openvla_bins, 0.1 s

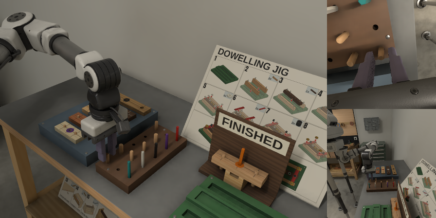R -146 113 806, -5 84 54, -62 40 -67, 23. Base. Camera 571, 5 -84 -54

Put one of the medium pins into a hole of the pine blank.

128 128 128 128 128 128 0 128 128 128
